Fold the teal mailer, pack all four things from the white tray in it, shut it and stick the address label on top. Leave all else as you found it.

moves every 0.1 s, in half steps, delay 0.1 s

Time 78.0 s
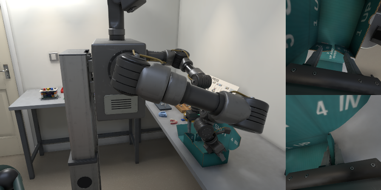C519 R595651449554583513524499403009e578565387 L573641497501600500402501479063e552544547

R502538492
R502538492
R502538492494502500500
R502538492494502498504
R502538492
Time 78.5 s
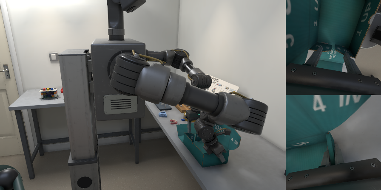C519 R594652449553584512523499403010e578566388 L573641497501600500402501479063e552544547

R502538492
R504534495
R506532495
R507532496
L500516500
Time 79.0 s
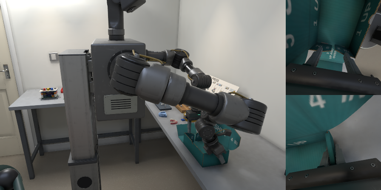C519 R594654449549587509523497403013e578566389 L573641497501600500402501479063e552544547

hold
hold
R507524498 L500494500
R509518498 L499472502502504501460
R509516498 L500466508504528495460
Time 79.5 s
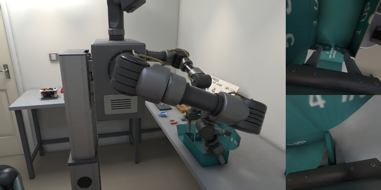C519 R594654449548587508523497403013e578566389 L572638498500600500402500479062e552542548

L497476518508554488460
L495488524511570484460
L497490524513572485467
L499490525513572485500e496472515
R505520497503500490500 L497490524513572485500
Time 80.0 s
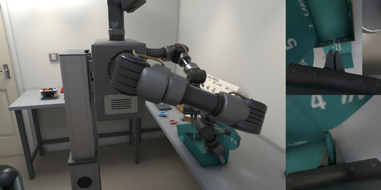C519 R594653449550586509523497403013e578566389 L571633503513599504405511529000e551537551

L498490522513572485500
L496490520513572485500
L496490522511570484500
L496490520511570484500
L496490522513572485500e472496552
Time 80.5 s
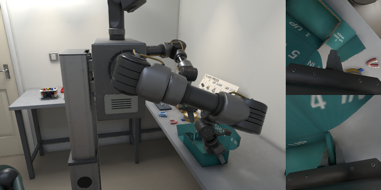C519 R594653449550586509523497403013e578566389 L570630508529596501442516580000e548531558

L496492522511568484500e468500560
L503502534501544490500e451508577
L509516548492518498500e441524587
L512524558487504502500e433532587
L514528560487502502500e434532577
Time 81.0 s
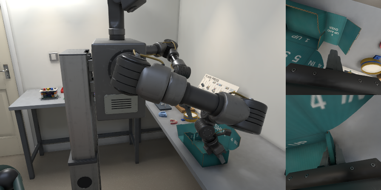C519 R594653449550586509523497403013e578566389 L570630519535593489478519596000e534533579

L514528560484502506500e434528570
L514530560479504507500e433528558
L512530560477504508500
L513532556477504508500
L511538528477504506500
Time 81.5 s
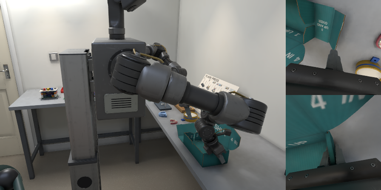C519 R594653449550586509523497403013e578566388 L573636533530592474479533592000e520538592

L509542496479502500500
L507542477478502498500
L507540475478500498500
L508528473478500496500
L508516467476500495500
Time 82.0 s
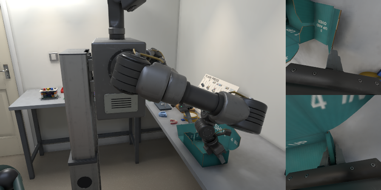C519 R594653449550586509524497403013e578566388 L575645533531584455481552583000e513549595

L510516457474500495500
L509526455476500495500
L510556451484500497500
L516558459491498495510
R509520492 L511526470506494493500
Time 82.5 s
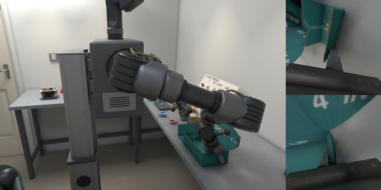C519 R594653450550586510524497403013e578565386 L576651525534574441483566573000e513557593

L506482479519490491540e505484504
L504462487524490490535e508468507
L501470490523490492500
L500476492521492492500
L501478488521492492515
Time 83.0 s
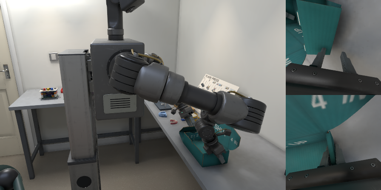C519 R594653449550586509524497403013e578566387 L577646521545579458482554582045e516555592

L506472473524490488500
L511464453527488485500
L518466432523488479500
L520474423514490479493
L518492424504492487500e544522450
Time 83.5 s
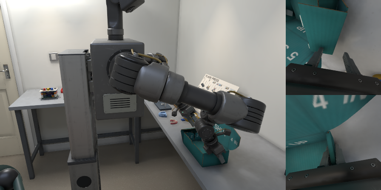C519 R594653449550586509524497403013e578566387 L579639511557578475480542588059e524555586

L515506434497496495491e536518456
L513520449504500501500
L509526463513502504488
L506528481526500505500
L502530494533500508495
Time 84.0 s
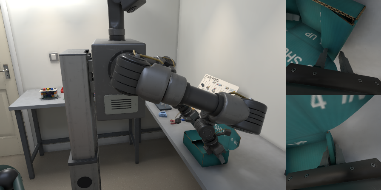C519 R594653449550586509523497403013e578566389 L582642498560578484479535591033e538558570

L503532497533500509500
L503530497529500508495
L501526502525500507500
L501526502522500509496
L501524504524500509500
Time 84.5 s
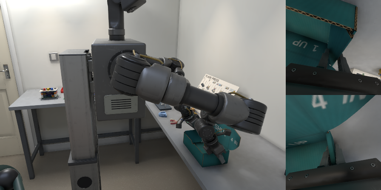C519 R594653449550586509523497403013e578566389 L582647499556583504478510597023e547559552

L500526506523500507496
L500526508517500505500
L500526508509500505500
L500518508505498504500
L500512508
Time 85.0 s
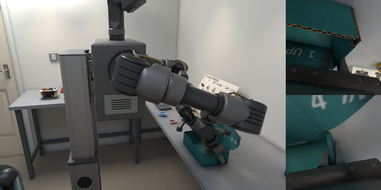C519 R594653449550586509523497403013e578566389 L582650499553583513478498598019e550561544

hold
hold
hold
hold
hold
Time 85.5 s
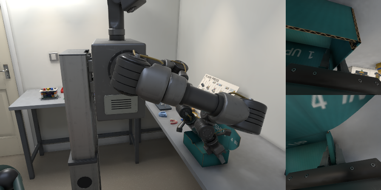C519 R594653449550586509523497403013e578566389 L582650500553583514478498597019e550561543

R502504501500500500500 L502502499500500500500
hold
R504502501
L498502501
hold
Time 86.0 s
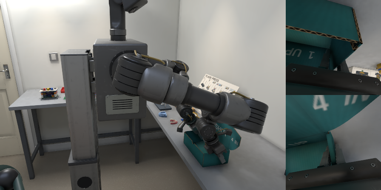C519 R595653449549587509523497403013e578566389 L583650499553584514478498598019e550561544

L496502501502500501497
R498512493502500492500 L494502505502498501496
R499518489502500486500 L493502508503498503509
R497522489502500486500
L498504506
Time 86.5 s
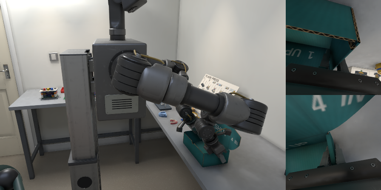C519 R595653449552585509523497403013e578566389 L582650500552584514477498597019e550561544

hold
hold
hold
hold
hold
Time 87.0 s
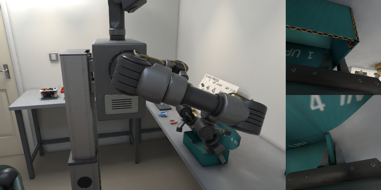C519 R595653449551586509522497403014e578567389 L582651500552584514477497597019e550561544

L499502504
L499502504504498501495
hold
hold
L499502504502500499495
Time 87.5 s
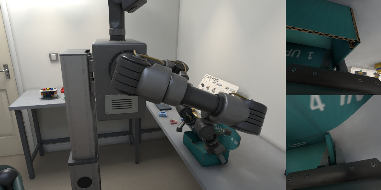C519 R595653449551586509522497403014e578567389 L582650500552584515477497597016e550561543

hold
hold
L501502504504500501496
L501502504504500501496
L501506502504500501505
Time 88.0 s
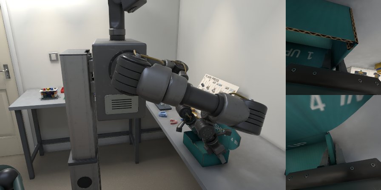C519 R595653449551586509522497403014e578566389 L582651500553584515477497597012e549561544

L499514502
L499522502504498501505
L499528502
L499534502504500501505
L500532500
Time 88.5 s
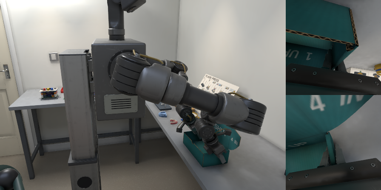C519 R595653449551586508522497403013e578566389 L582652501552584515476498597010e549562544

L500532500
L500532500
L502534501505502497510
L502534501505502497504
L502534501
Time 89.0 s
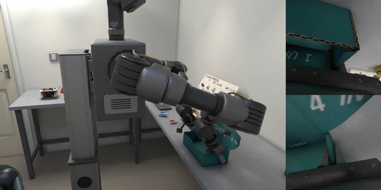C519 R595653449551586508522497402013e578567389 L581653501550586514476498597014e549563545

R498522491 L502532501506502493500
L504532501
hold
hold
hold
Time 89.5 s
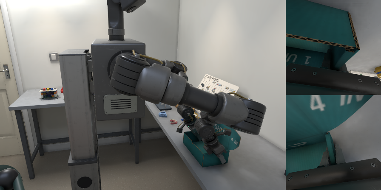C519 R595653449551586508522496402013e578567389 L581654501547587514477496597014e549563544

R497508495503496488513 L506520502504500487512
R494496498 L506510502
R494484500 L508500502
R488474499503498490500 L505490504
R478456496502498499500e510470503 L499482502
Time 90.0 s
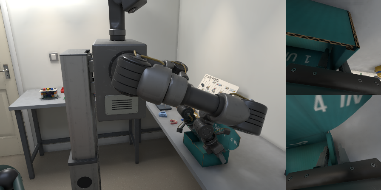C519 R594650449553584510523497403026e578566389 L582653501549586515477496597026e549562544

R466442494502500507500e520438510 L490474497
R459434492502500513500e522412517 L478456491498500499500e516454488
R458436488502504515514e520400518 L467442491496500507500e524422488
R466452482509524519500e515404515 L462434489493500510500e524400488
R473468478518548524500e510416503 L460436488490496514514e515402492
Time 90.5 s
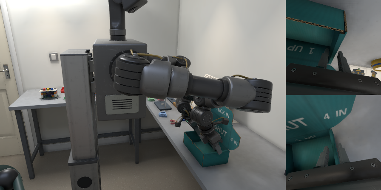C519 R585636447545589511518503402040e582546394 L577641500548587513477499597026e553548541

R477478479521562527500e504444485 L463452498483474514500e509428505
R479478479523564528500e502470465 L467468505475452514500e500440515
R479480479521564527500 L471480508469438514500e492460529
R481480478523564528500 L472480509469436514500e490474543
R479480479523564528500 L472480509469436514500
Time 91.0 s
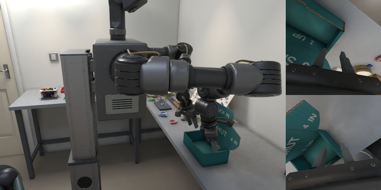C519 R581630441528595509461520410040e583536386 L569632501533594509441514580040e553534545

R482476476521558523540 L473478507469436512500
R498452458504528507540 L473478507469436512500
R515428434488496492540e492406471 L472476511469438512500
R525414422478478483540e486372475 L469464535472440517500
R525410420476476483540e478380475 L468450560477444521500
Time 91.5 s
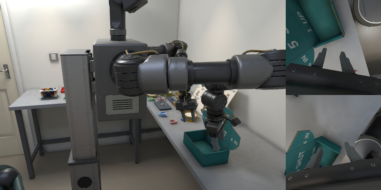C519 R581618431525596507443521420071e582527377 L564626503522598499409520537040e549532556

R526410418476474483531e471398464 L468440576479448521500
R526410418476474483500e463400462 L468440576479450521500
R526412416476474481500e458412459 L468440574479448521500
R528408417475476480500e457426448 L469442570481450522500
R526410416476476481500e448430443 L478462546487468515500
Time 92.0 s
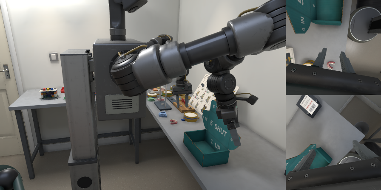C519 R589592408542590494467509406110e571495365 L556609524505599486401503485040e526522586

R524416424478478483500e445432447
R517448449484484489500e464458467
R507482477493494496500
hold
hold
